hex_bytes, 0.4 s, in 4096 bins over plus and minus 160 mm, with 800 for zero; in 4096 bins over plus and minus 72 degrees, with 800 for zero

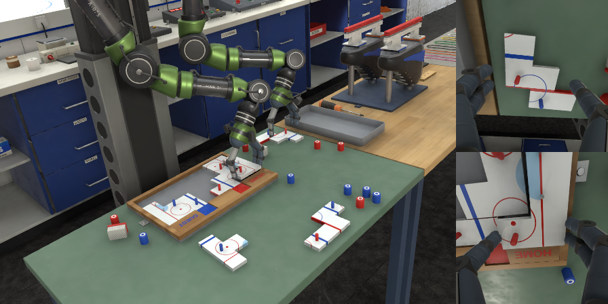R -13 651 1153, 0 100 0, 72 0 69, 83, tips 0 -50 145, 12 51 147, -12 50 146. L 133 644 1413, 2 100 0, -76 2 -65, 104, tips 0 61 146, 12 -60 147, -12 -60 147. Base. Camera 693, -5 46 89, 99 10 0

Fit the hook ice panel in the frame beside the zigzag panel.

80B7DA8027E880A7E07548008008008008008008008008008087FF85C7E87F78102D7800800800800800800800800800800800800
